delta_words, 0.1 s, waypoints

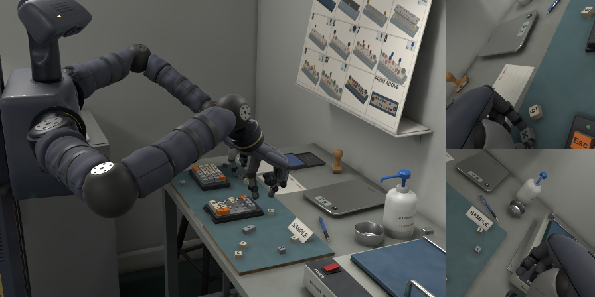R 94 571 1194, -8 100 -3, 90 9 43, 12, tips 15 28 124, 15 66 126, 6 43 74, -10 40 66, -21 39 60. L 65 768 1743, 2 100 0, -96 2 28, 5, tips 15 -31 125, 16 -59 126, 7 -44 73, -10 -40 65, -21 -39 59. Base. Camera 793, 0 36 93, 100 -1 0

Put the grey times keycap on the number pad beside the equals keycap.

R near 1 tipaway 1 close 1t500500500i500500500m500500500r500500500l500500500 L up 10 near 5 ccw 1 close 3t500498500i501503500m500500499r500500500l500500500 B500500500
